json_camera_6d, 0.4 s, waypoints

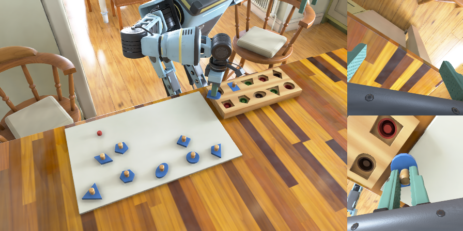R 163 -97 1088, 0 67 75, -32 71 -63, 15. L 630 -513 1280, 0 67 74, 73 -51 46, 110. Base. Camera 853, 0 -67 -74
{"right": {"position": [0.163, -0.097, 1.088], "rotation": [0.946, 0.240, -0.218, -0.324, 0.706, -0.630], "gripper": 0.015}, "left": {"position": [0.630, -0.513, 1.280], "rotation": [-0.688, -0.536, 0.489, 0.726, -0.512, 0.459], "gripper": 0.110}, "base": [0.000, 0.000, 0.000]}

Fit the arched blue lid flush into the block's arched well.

{"right": {"position": [0.184, -0.132, 1.128], "rotation": [0.717, 0.520, -0.464, -0.697, 0.538, -0.474], "gripper": 0.009}, "left": {"position": [0.630, -0.513, 1.280], "rotation": [-0.688, -0.536, 0.489, 0.726, -0.512, 0.459], "gripper": 0.110}, "base": [0.000, 0.000, 0.000]}
